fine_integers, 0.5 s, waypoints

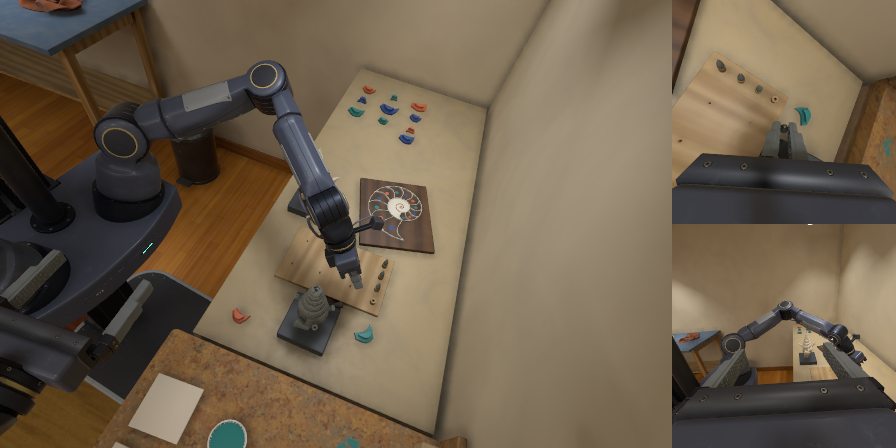R 402 -122 441, -19 98 -7, 98 19 -2, 110. L 669 227 117, 50 -4 -87, 48 -82 31, 11. Base. Camera 712 -205 875, -17 58 -79, 88 45 14
40208,-12182,44052,-11192,-13386,-10232,11000,66855,22710,11723,27411,8373,7096,1073,0,0,0

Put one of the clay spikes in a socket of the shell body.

40207,-12153,44056,-11191,-13397,-10247,11000,60904,19840,17305,22294,15191,3699,45,-5,-3,-1
